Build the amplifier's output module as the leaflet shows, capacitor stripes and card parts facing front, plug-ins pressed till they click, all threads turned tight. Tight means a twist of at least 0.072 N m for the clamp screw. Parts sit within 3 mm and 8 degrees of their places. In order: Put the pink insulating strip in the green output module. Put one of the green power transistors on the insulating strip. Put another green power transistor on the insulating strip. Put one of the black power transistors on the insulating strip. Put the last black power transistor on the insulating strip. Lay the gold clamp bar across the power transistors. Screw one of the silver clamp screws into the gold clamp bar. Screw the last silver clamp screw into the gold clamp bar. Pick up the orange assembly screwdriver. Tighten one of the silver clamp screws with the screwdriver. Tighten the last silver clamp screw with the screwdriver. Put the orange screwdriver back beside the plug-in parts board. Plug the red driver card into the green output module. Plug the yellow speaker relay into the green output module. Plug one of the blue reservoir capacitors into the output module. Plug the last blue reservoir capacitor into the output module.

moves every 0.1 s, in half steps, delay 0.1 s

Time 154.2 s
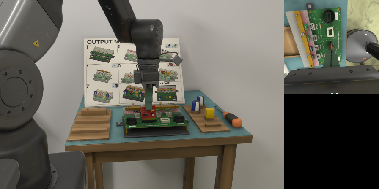C518 R506574432501600501512501401001e469439395

R504524500
R504528500
R504528500
hold
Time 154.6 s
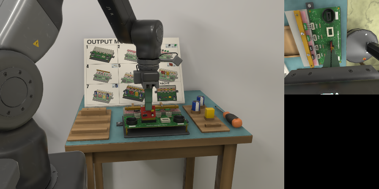C518 R506574432500600501512501401001e469439395

hold
R502512499
R499500498
R500494500501500506500
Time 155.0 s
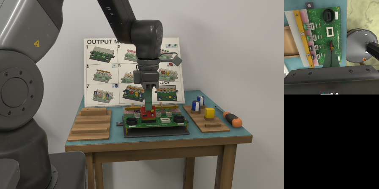C518 R506574432500600500512500401001e469439395

R502490499501500511500
R502488499499500512500
R502490499499500512500
hold
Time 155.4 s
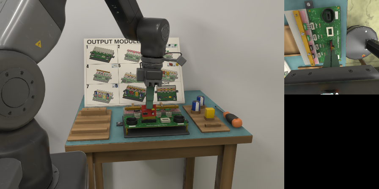C518 R507572432492600499512500401001e471440394

hold
hold
hold
hold
